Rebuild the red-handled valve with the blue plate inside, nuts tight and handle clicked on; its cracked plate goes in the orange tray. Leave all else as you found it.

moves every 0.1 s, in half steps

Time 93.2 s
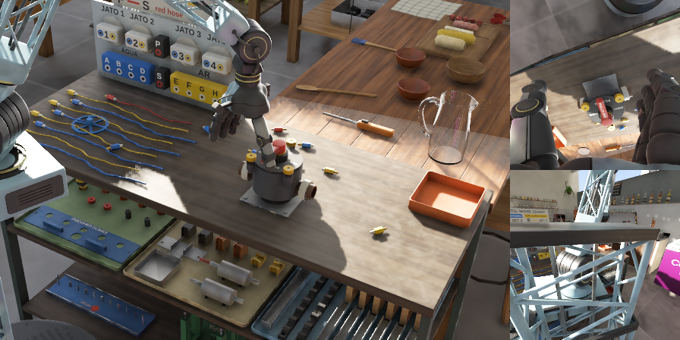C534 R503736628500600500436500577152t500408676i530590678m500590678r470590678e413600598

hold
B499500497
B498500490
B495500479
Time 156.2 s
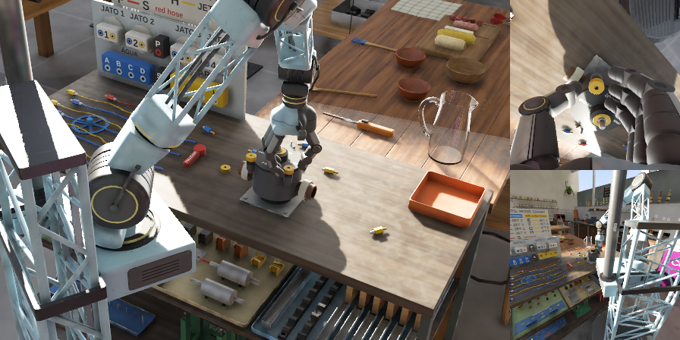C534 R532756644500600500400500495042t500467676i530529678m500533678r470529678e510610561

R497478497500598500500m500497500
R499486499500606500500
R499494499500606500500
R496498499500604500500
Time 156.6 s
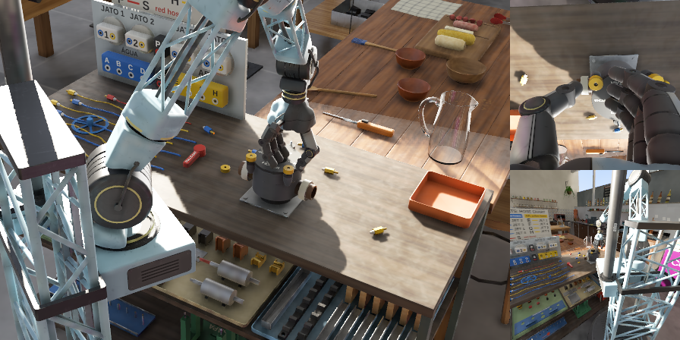C534 R531754643500600500423500563040t500467676i530530678m500530678r470530678e500604566

R497500497500602500500
R499500499500602500500
R497500500500602500500
R497500500500604500500
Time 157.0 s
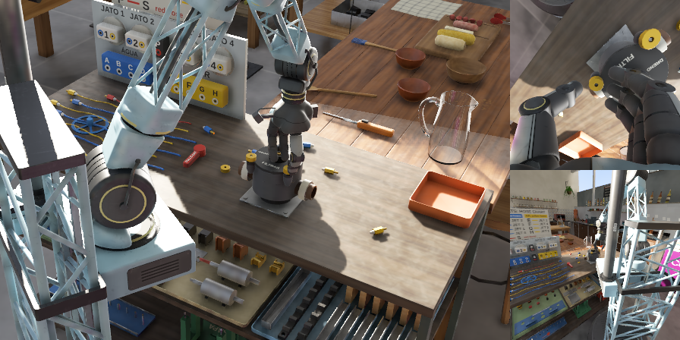C534 R531754643500600500484500599040t500467676i530530678m500530678r470530678e493601572

R497500500500602500500
R497498500500600500500
R497500500500598500500
R499500501499598499500
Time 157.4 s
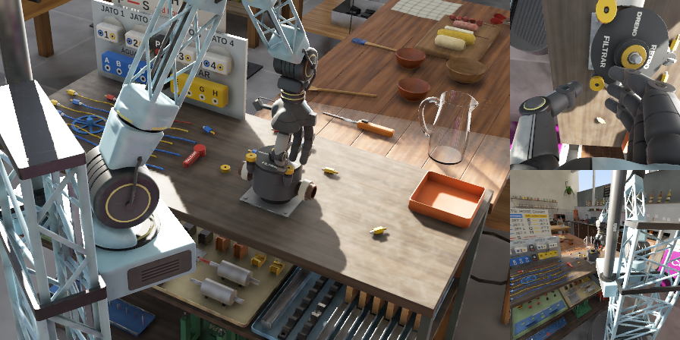C534 R530754643500600500552500585040t500467676i530530678m500530678r470530678e487600577

R499500501499598499500
R500498503500598500500e483498517
R500500503500598500500
R499500501500598500500
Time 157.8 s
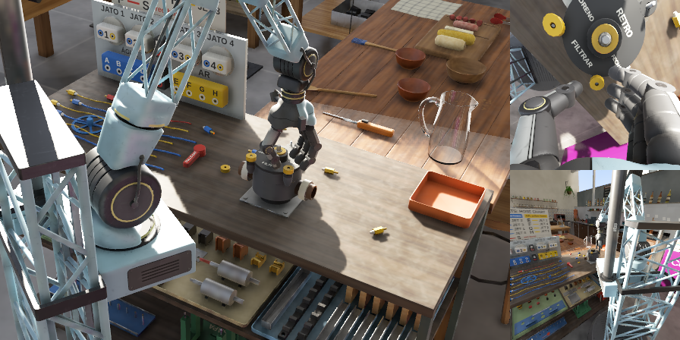C534 R530754643500600500595500532040t500467676i530530678m500530678r470530678e483599581

R499500501500600500500
R500500503500600497500
R501500501500598497500
R500500503500598500500
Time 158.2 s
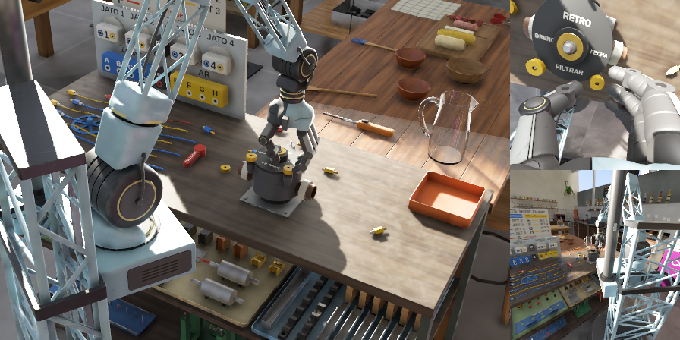C534 R530754644500600500593500463040t500467676i530530678m500530678r470530678e479599586

R501498501500598500500
R504498501500598500500
R503500500500598500500
R503500500500598500500
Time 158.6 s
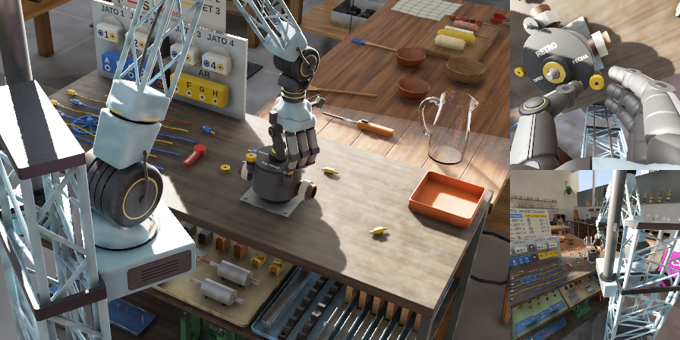C534 R531754644500600500548500412040t500467676i530530678m500530678r470530678e475599590

R503500500499592499500
R501500501499582499500
R500510500499554499500
R501522499t500502500i500499500m500498500
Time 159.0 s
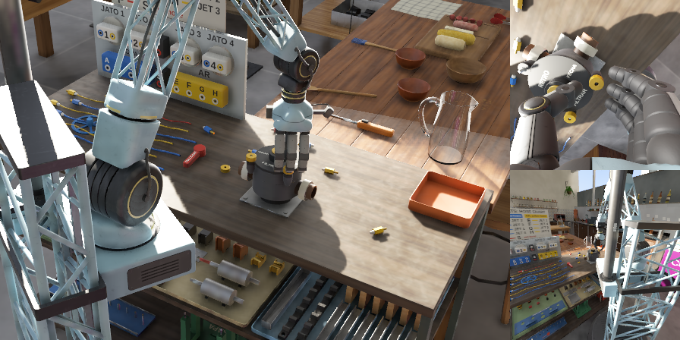C534 R531755644500600500501500400040t500467676i530530678m500530678r470530678e472600594

R501526499t500505500i500496500m500495500r500496500
R500520500t500509500i500492500m500492500r500493500
Rt500506500i500490500m500494500r500490500
R499504499t500506500i500495500m500494500r500496500
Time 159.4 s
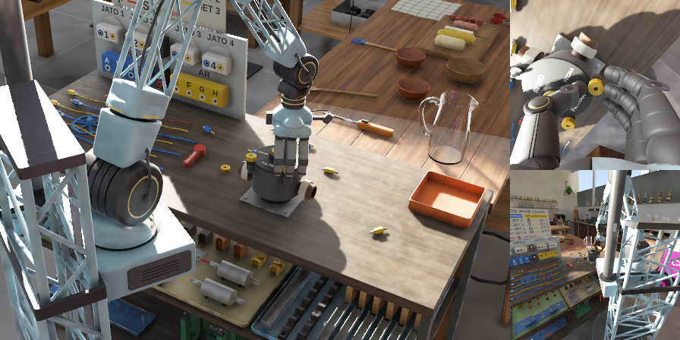C534 R531758644500600499501499400027t500474676i530522678m500525679r470522678e474601596

Rt500505499i500495500m500500499r500495500
Ri500500499m500497499r500500499
Rt500509497i500496499m500494498r500496499
R500500500500486500500t500515494i500494498m500489497r500494498
R499500501500450500500t500517493i500493498m500488497r500493498e516498482
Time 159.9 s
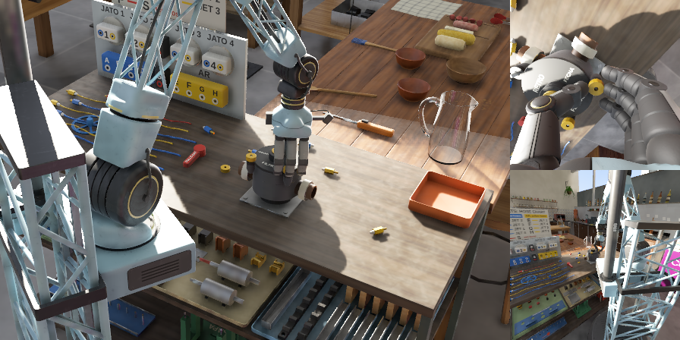C534 R531759644500600499504499400023t500479675i530517677m500524678r470518677e474601596

R499500499501418501500t500517493i500493498m500486496r500493498
R497498497501402501500m500484496
R497498497501400501500t500515494i500497499r500497499
R497500497500398500500m500483495
